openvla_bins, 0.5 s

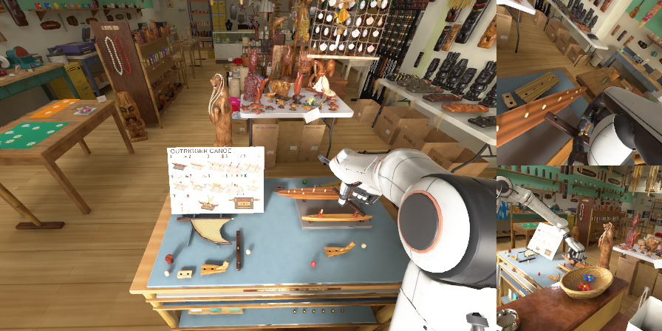R 408 152 818, 0 78 62, 91 -26 33, 1, tips 25 50 154, 27 82 157, 9 64 89, -14 60 80, -31 60 72. Base. Camera 758, 0 -78 -62

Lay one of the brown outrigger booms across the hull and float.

158 114 153 129 183 171 0 128 128 128 128 128 128 128 128 128 128 128 128 128 128 128 128 128 128
